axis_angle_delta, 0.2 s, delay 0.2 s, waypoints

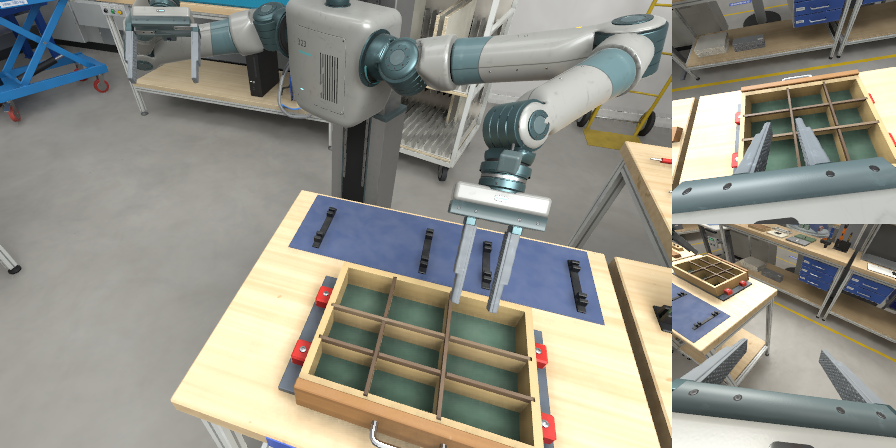R 490 -152 1150, 54 58 -61, 74 -67 2, 128. L 491 660 1038, 59 26 -76, 40 -91 0, 42. Base. Camera 880 716 1495, -56 -47 -68, -66 75 2

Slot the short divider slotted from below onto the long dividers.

right position: 0.1 0.0 0.0
left position: -2.5 -0.1 2.1; rotation: 0.73 -0.48 -0.48 0.1
base: 0.0 0.0 0.0
